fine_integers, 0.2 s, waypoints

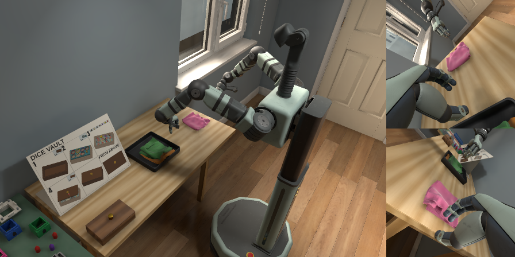R 521 -214 79, 2 16 -99, 24 96 16, 27, tips 13 20 104, 20 59 105, 5 59 105, -8 34 55. L 530 192 129, 2 -10 -99, -21 97 -10, 40, tips 13 -13 104, 20 -66 105, 5 -66 105, -9 -33 55. Base. Camera -263 1276 1194, 41 -67 -62, -82 -57 8
52067,-21407,7874,3828,31026,2490,2684,1265,1951,10435,1996,5896,10546,545,5893,10487,-827,3388,5534,52979,19173,12871,-3336,31096,-1580,3999,1252,-1319,10441,1986,-6587,10542,534,-6570,10547,-859,-3346,5538,0,0,0

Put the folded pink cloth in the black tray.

51601,-21836,8389,4368,30938,2488,2707,1262,1953,10429,1993,5903,10544,546,5900,10484,-831,3366,5479,53322,16564,12497,-2783,31092,-1590,4004,1265,-1295,10441,1983,-6593,10540,529,-6509,10539,-860,-3338,5537,3,0,-1
